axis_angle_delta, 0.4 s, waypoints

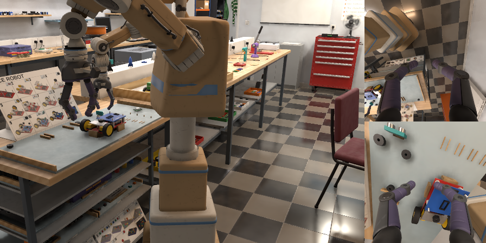R 373 -466 97, -1 -2 -100, -97 25 1, 39, tips 0 -30 146, 0 26 147. L 308 307 302, 0 0 -100, 63 78 0, 31, tips 0 24 146, 0 -23 147. Base. Camera 88 1237 588, -6 -95 -32, -100 6 2

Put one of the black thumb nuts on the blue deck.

right position: 4.3 -7.0 -1.6; rotation: 0.09 -0.02 1.00 14.2; gripper: 3.4; thumb: 0.0 0.4 0.0; index: 0.0 -0.1 0.0
left position: 0.0 0.0 0.0; gripper: 3.1; thumb: 0.0 0.0 0.0; index: 0.0 0.0 0.0
base: 0.0 0.0 0.0
